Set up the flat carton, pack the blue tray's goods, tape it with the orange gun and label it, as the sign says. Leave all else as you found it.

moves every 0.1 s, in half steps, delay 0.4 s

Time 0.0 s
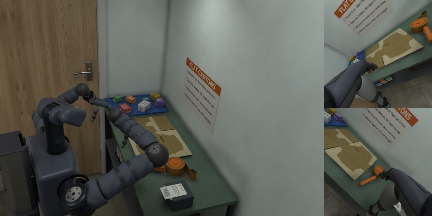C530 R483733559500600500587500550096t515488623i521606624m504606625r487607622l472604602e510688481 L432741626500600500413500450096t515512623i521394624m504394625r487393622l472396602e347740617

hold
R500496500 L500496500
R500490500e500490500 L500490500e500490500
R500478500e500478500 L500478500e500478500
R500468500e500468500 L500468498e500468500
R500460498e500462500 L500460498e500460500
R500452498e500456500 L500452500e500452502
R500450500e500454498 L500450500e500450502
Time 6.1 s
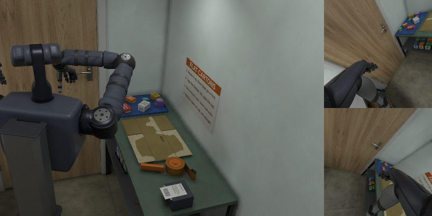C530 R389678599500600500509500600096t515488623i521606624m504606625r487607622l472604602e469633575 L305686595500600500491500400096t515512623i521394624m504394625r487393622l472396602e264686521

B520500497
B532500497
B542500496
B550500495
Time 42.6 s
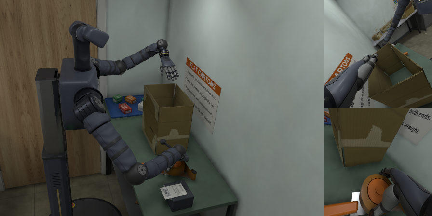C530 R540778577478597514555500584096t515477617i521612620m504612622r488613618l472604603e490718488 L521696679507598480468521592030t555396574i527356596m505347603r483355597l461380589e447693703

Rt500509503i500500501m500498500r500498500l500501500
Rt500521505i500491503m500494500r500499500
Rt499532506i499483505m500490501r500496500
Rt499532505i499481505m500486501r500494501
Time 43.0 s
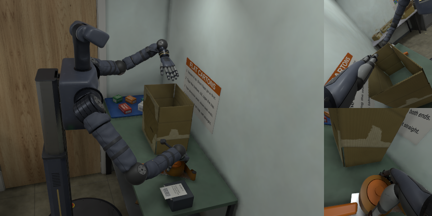C530 R540778577478597515555500584096t515480620i521605624m504601625r488597622l472597606e490718488 L521696679507598480468521592029t555396574i527357597m505347603r483355597l461380588e447693703

Rt498529504i499479505m501484501
hold
Rt497530504
hold
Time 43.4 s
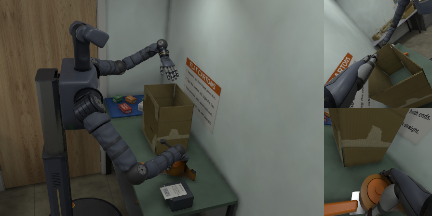C530 R540778577478597514555500584096t516486622i521608623m503603625r487598621l472596606e490718488 L521696679507598480468521592029t555396574i527357597m505347603r483355597l461379588e447693703

hold
Rt495529503r501494501
hold
hold
R500476498t494527503i500478505m501482500
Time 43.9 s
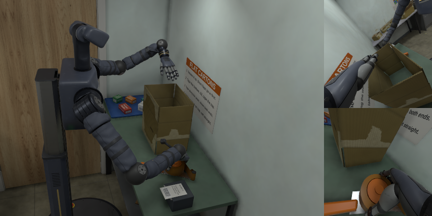C530 R540778577478597514555500584096t517486622i521607624m504603625r487599622l472596606e490718488 L521696679507598480468521592029t555396574i527357597m505347603r483355597l460379588e447693703

R500446498
R502424502
R500426500e515470483
R498452500
hold
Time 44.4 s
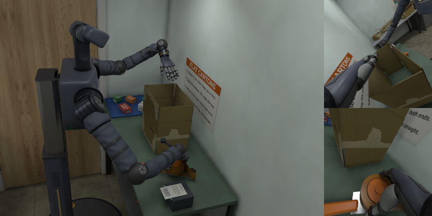C530 R540775577478597514555500584096t515487622i522607624m504604625r487600622l472596606e490718487 L521696679507598480468521592029t555396574i527357597m505347603r483355597l460379588e447693703

Ll500501501
Rt496525503i498479505r502493501 Ll500498497
hold
R499496496 B500500501
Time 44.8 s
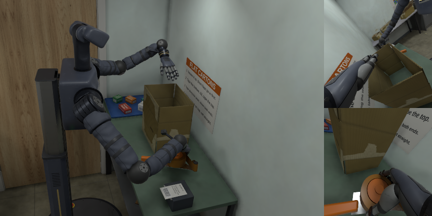C530 R540763577479597514555500584096t515487622i522606624m504604625r487600622l472596606e493713484 L521696679507598480468521592029t555396574i527357597m505347603r483355597l460379588e447693703

L496500501500498500500 B500500503
R501496496 L495500505 B500500506
R501496494 L491500508500498500500 B500500508
R500496492500502500500 L490500510 B500500510
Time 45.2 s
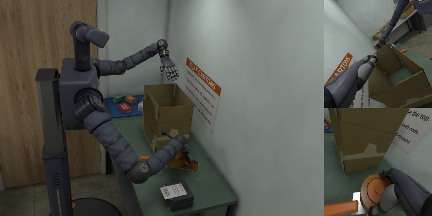C530 R540763577478597515555500584096t515486622i522607624m504604625r487600622l472596606e493713484 L521696679507598480468521592029t555396574i527357597m505347603r483355597l461380588e447693703

R498496488500504500500i498477505 L489498508500498500500 B500500512
R499498484 L491498508 B500500514
R500498478498504500500 L491498506500498500500 B500500516
R499498476500506500500 L493500505 B500500517
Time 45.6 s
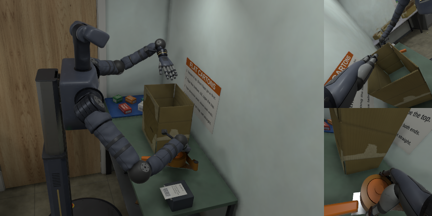C530 R540763578478597514554500584096t515486622i522607624m504604625r487600622l472596606e494712484 L518697682507598481465521591029t555396574i527357597m505347603r483355597l461379588e444694704

R499498474500506500500t497524503i497478505r502492501 L493500505500498500500 B500500519
R500498469500506500500 L493500505 B500500520
R502496467500508500500 L493500505 B500500521
R501496463500508500500 L493500503500498500500 B500500522
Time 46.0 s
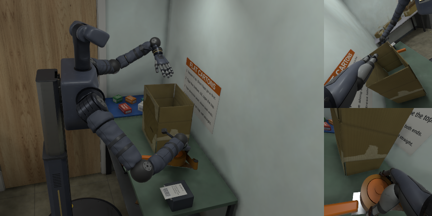C530 R540763580478597514553500585096t515486622i522607624m504604625r487600622l472596606e496712485 L512696689509598481460521589029t555396574i527357597m505347603r483355597l461379588e436693706

R501496461500508500500t497523503i498477505 L494500503 B500500523
R500498459498508500500 L494498503 B500500524
R498498460498508500500 B500500524
R502496459500508500500 B500500524
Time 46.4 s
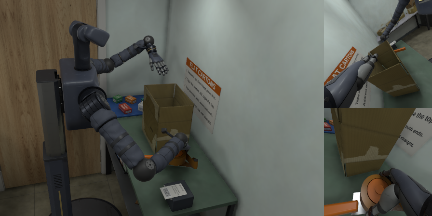C530 R540763581478597514552500585096t515486622i521607624m503604625r487600622l472596606e499710485 L503696696510598481454521586029t555396574i527357597m505347603r483355597l461379588e427693708

R502496457500510500500 Ll500501501 B500500524
R501498455500510500500 Ll499498497 B500500524
R499498455500510500500t497522503i497477505m502481500 B500500523
R500498457500508500500 B500500522
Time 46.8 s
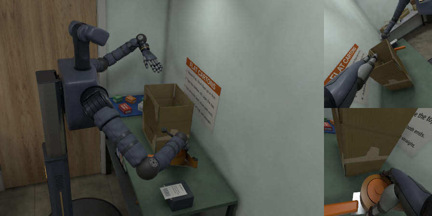C530 R540763582478597513551500586096t515486622i521607624m503604625r487600622l472596606e502708485 L493696703511598482447521582029t555396574i527357597m505347603r483355597l461379588e416693709

R502498457500508500500 L502500498 B500500522
R502496459498508502500 B500500521
R501498461498508502500 L504500497 B500500519
R501498463500508500500 L504498497 B500500518
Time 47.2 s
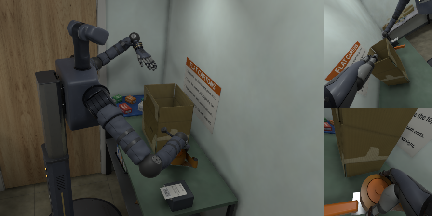C530 R540763582478597514551499586096t515486622i521607624m504604625r487600622l472596606e504704484 L484696709512598483442521578029t555396574i527357597m505347603r483355597l461380588e407693710

R501498463500508500500 L506498497500502500500 B500500516
R502496467500508500500 L506500497 B500500515
R500496469500506500500 L506500497500502500500 B500500513
R499496474500506500500 L506500497 B500500511
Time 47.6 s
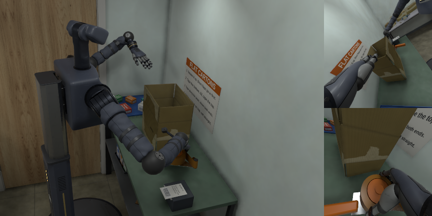C530 R540763582478597513551500586096t515486622i521607624m504604625r487600622l472596606e507699483 L477696713513598484437521575029t555396574i527357597m505347603r483355597l460379588e399694709

R499498476498506500500 L507500497500502500500 B500500508
R500498480 L509500494 B500500506
R500498482500502500500 L509500494500502500500 B500500504
R499498486500502500500 L509500494
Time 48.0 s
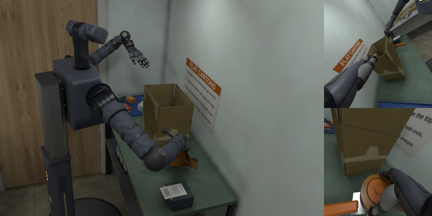C530 R540763581478597514552500585096t515486622i521607624m504604625r487600622l472596606e509694483 L472696715514598484435521573029t555396574i527357597m505347603r483355597l460379588e394694709

R500496490500504500500 L507498497500502500500
R499496494 L506498497
R499498496t498522503i497476505 L504500497l500501501
R499498496 L504500497l500498497
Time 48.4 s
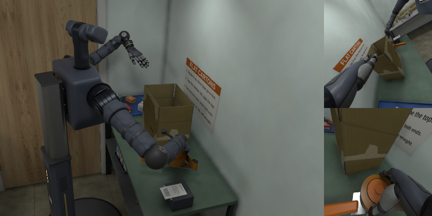C530 R540763579478597514553500585096t515486622i521607624m504604625r487600622l472596606e509691482 L472696715514598484434521573029t555396574i527357597m505347603r483355597l460379588e393694708

L502500500500502500500
hold
L498500500
hold
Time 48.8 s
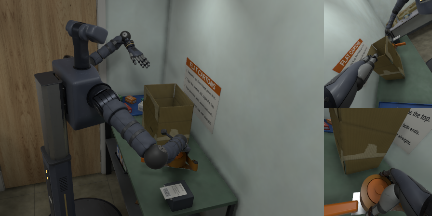C530 R540763577479597514554500584096t515486622i521607624m504604625r487600622l472596606e509689481 L473696714514598484435521573029t555396574i527357597m505347603r483355597l461380589e395694708

hold
R471498499487502509500
R442500497472504516500
R427500500467506519500
R425500502467506519500
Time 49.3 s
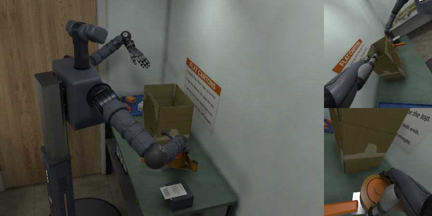C530 R540763577479597514554500584096t515486622i521607624m504604625r487600622l472596606e509689481 L473696714514598484436521574029t555396574i527357597m505347603r483355597l461379588e396693708

R420500507467508519500
R417500514469510518500
R409500522469510518500
R402498529471510518500
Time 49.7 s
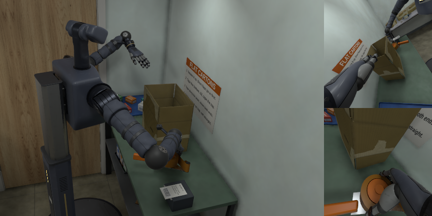C530 R527764576468595497556521580096t515486622i521607624m504604625r487600622l472596606e510691482 L473696714514598484436521574029t555396574i527357597m505347603r483355597l461379588e396693708

R401496538474512515500
R403496547480512512500
R407494555486512511500
R412492560492512510500
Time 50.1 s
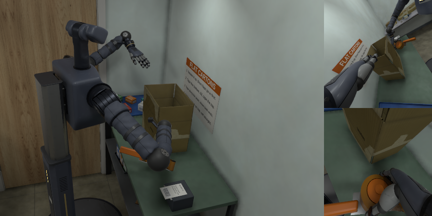C530 R508764579455587479557546568096t515486622i521607624m504604625r487600622l472596606e512700490 L473696714514598484436521574029t555396574i527357597m505347603r483355597l461379588e396693708

R417490565497510507500
R418490571501508504500 Ll500501501
R423490576502506502500 Ll499498497
R428490579506506501500e479538592
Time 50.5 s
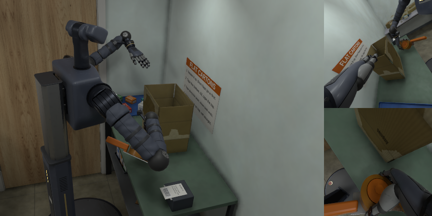C530 R487763589445579473558559555096t515486622i521607624m504604625r487600622l472596606e513714506 L473696714514598484436521574029t555396574i527357597m505347603r483355597l461379588e396693708

R434488582510504500500e476530588
R439488585514502497500e472526587
R444488588517500495500e470522587
R447490592519498494500e469514583
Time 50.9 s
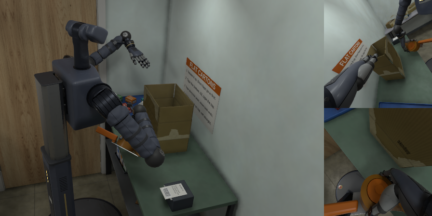C530 R470761605442578476560560552096t515486622i521607624m504604625r487600622l472596606e509726526 L473696714514598484436521574029t555396574i527357597m505347603r483355597l461380589e396693708

R453490595519496492500e471506581
R458492598520494490500e471500579
R465494601522490490500t497523503e474496574
R471496601524488489500e477492568
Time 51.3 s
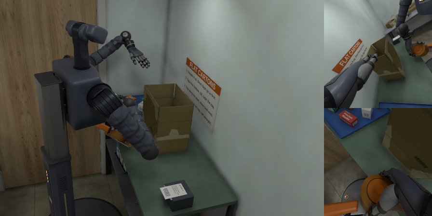C530 R457760624444582486563552558096t515486622i521607624m504604625r487600622l472596606e503732545 L473696714514598484436521574029t555396574i527357597m505347603r483355597l460379588e396693708

R479500602526484487500e482486563
R485506601526480485500e488478562
R495510599523476483500e510456563
R504514593521474484500e527438564
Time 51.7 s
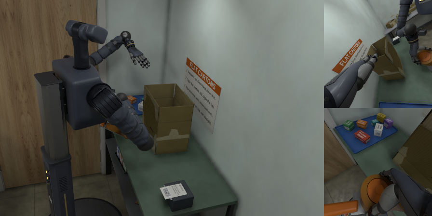C530 R449759646451587496562538569096t515486622i521607624m504604625r487600622l472596606e497733562 L473696714514598484436521574029t555396574i527357597m505347603r483355597l460379588e396693708

R514520585518472486500e521446553
R521526577516470489500e506466540 Ll500498497
R527528566512466489500
R531532555508468490500 Ll500501501
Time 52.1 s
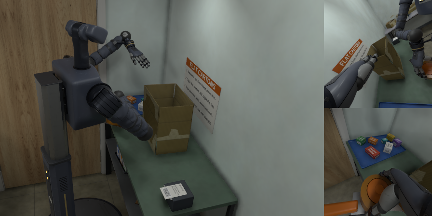C530 R446761668462592504553518583096t515486622i521607624m504604625r487600622l472596606e495727576 L473696714514598484436521574029t555396574i527357597m505347603r483355597l460379588e396693708

R523542532507480495500 Ll499498497
R510548510
R504542497
R504526497 Ll500497496
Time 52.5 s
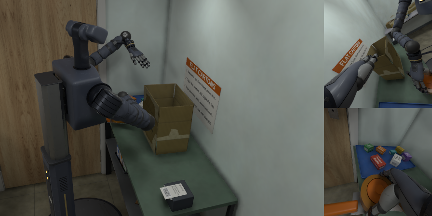C530 R450768684469595505533506594096t515486622i521607624m504604625r487600622l472596606e497718586 L473696714514598484436521574029t555396574i527357597m505347603r483355597l461379588e396694708

R502510498500500500500
R502504498
hold
hold
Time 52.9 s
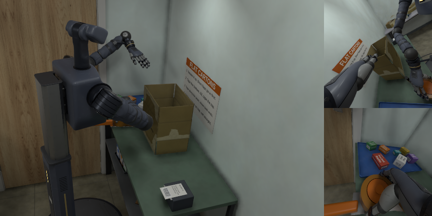C530 R452777687470595505527503596096t515486622i521607624m504604625r487600622l472596606e494719588 L473696714514598484436521574029t555396574i527357597m505347603r483355597l460380588e396694708

R500498500500500500500
hold
hold
hold
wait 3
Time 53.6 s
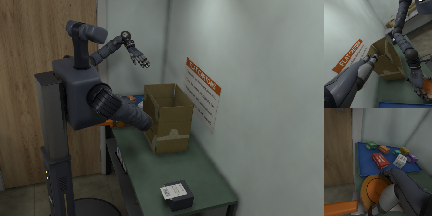C530 R452777687470595506527503596096t516486622i521607624m504604625r487600622l472596606e494719588 L473696714514598484436521574029t555396574i527357597m505347603r483355597l461379588e396694708

hold
R500500500t497516503i498483504m502487501r502495501
Rt499505501i499495501m501496500r500499500l500501500
Rt500499500i500501500m500501500r500501500
Rt500498500i500503499m500502500r500502500l500502499
R500498500500500500500t500497499i500504498m500503499r500502500l500503499
Rt500498499i500506497m500505498r500505500l500504498
Rt500491495i499512491m500511494r500512495l500517489 Ll500501501
Rt500489492i499515488m500510494r501510495 Ll499498497
Rt501493494i500509492r501509495
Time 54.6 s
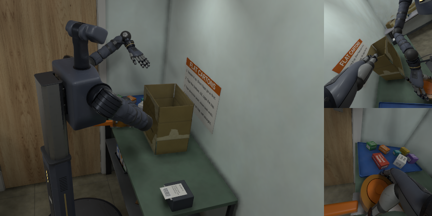C530 R452777687470595506527503596096t515482621i521609623m504606625r487601622l472597606e494719588 L473696714514598484436521574029t555396574i527357597m505347603r483355597l461379588e396694708

Rt500500499i500500499r500507496
R500500498t499504502i500496504
hold
Ri500498502
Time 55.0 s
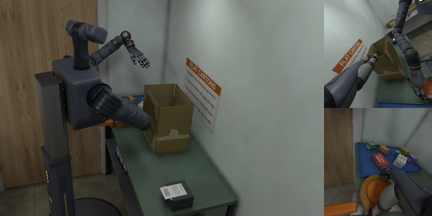C530 R452777687470595506527503596096t515474617i521619617m504615620r487612618l472611598e494719588 L473696714514598484436521574029t555396574i527357597m505347603r483355597l461380589e396694708

hold
hold
hold
hold
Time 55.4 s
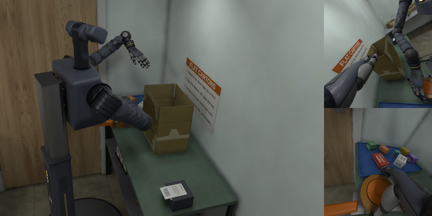C530 R452777687470595506527503596096t515475616i521619616m504618618r487618615l472615594e494719588 L473696714514598484436521574029t555396574i527357597m505347603r483355597l460379588e396694708

hold
R500458498498502502500
R500416492499506504500
R500400480500514512500e545470489
R499406465498522523500e555466481
R500408457499524529500e559460478
R504408456499526529500e552470472 Ll500501501
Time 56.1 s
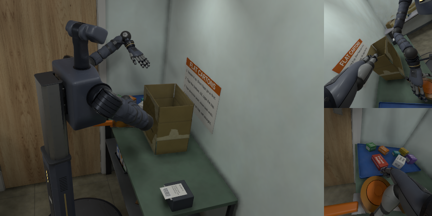C530 R452771686469595506528504596096t515475616i521618617m504618618r487618614l472615594e495719587 L473696714514598484436521574029t555396574i527357597m505347603r483355597l460379588e396694708

R508408456499526529500e538486466 Ll500498497
R509408453498526529500e530496464
R515410452498524529500e528498464
R519412451499524529500e527496462
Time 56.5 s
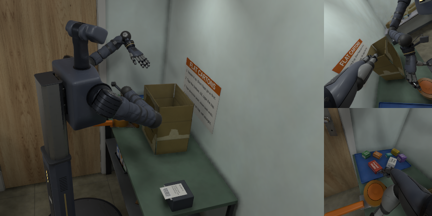C530 R452750679456589512542509590096t515475616i521618617m504618618r487618614l472615594e505712584 L473696714514598484436521574029t555396574i527357597m505347603r483355597l460379588e396694708

R525412448499526529500
R527412448498526529500
R532414447498524529500
R536416446499524529500
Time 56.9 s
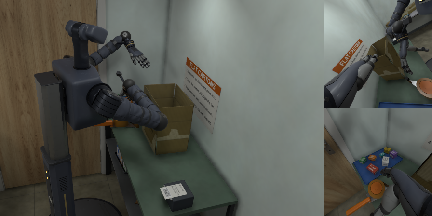C530 R454730670442578521556520581096t515475616i521618617m504618618r487618614l472615594e513710576 L473696714514598484436521574029t555396574i527357597m505347603r483355597l461379588e396694708

R542420443499526529500
R548422442498526529500e529484452
R552424441498524531500
R556426440500524531500
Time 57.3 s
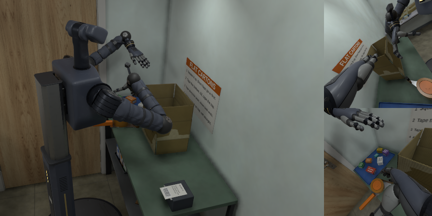C530 R460711659432565533565533569096t515475616i521618617m504618618r487618614l472615594e518709568 L473696714514598484436521574029t555396574i527357597m505347603r483355597l461379588e396694708

R560430439499524529500
R563434439498526529500
R568440440498526529500
R572446439499526529500
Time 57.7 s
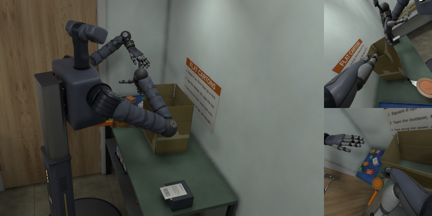C530 R470694647427550547568547556096t515475616i521618617m504618618r487618614l472615594e524706558 L473696714514598484436521574029t555396574i527357597m505347603r483355597l461379588e396694708

R576454438501526528500
R576462438501526528500
R578470440501524528500
R578476442501526526500
